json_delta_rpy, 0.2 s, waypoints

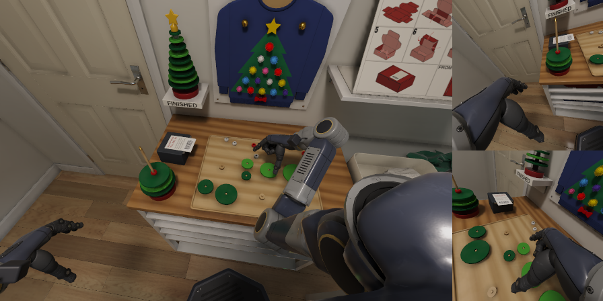R 425 -310 122, -5 39 -92, 99 15 1, 72, tips 15 -12 123, 15 106 124, 6 44 74, -10 40 66, -22 39 60. L 332 271 167, 0 -26 -97, -100 0 0, 96, tips 15 12 123, 21 -106 124, 4 -106 125, -13 -107 122, -28 -104 102. Base. Head -22 50. Camera 103 -28 655, 60 -24 -77, -37 -93 0

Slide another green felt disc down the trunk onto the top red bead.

{"right": {"position": {"x": -14.5, "y": -43.2, "z": -5.5}, "rotation": {"roll": -0.5, "pitch": 0.3, "yaw": 1.0}, "thumb": {"thumb_x": 0.0, "thumb_y": -0.1, "thumb_z": 0.0}, "index": {"index_x": 0.6, "index_y": -0.3, "index_z": -0.1}, "middle": {"middle_x": 0.0, "middle_y": 0.0, "middle_z": 0.1}, "ring": {"ring_x": 0.0, "ring_y": 0.1, "ring_z": -0.5}, "little": {"little_x": 0.8, "little_y": 0.0, "little_z": -0.5}}, "left": {"position": {"x": -0.1, "y": 0.0, "z": 0.1}}}
